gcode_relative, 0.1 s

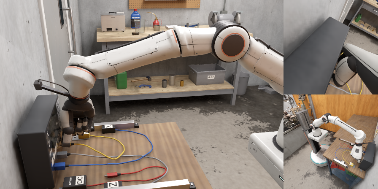R 847 -115 38, 21 30 -93, 4 -95 -30, 0, tips 23 52 154, 29 79 157, 9 64 89, -14 61 79, -31 59 72. Base. Camera 708 646 547, -14 -91 -40, -99 16 0

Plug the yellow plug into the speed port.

M100 (thumb) -0.3 -1.2 -0.1
M100 (index) 1.1 1.5 -0.7
